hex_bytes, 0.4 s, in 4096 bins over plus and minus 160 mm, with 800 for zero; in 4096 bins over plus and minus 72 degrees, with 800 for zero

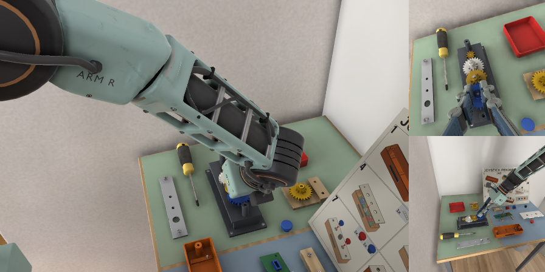R 31 563 506, -14 82 56, 97 -1 25, 14. Base. Camera 652, -5 64 77, 100 7 0

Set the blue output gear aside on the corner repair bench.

84680179E800800800FFF800800800
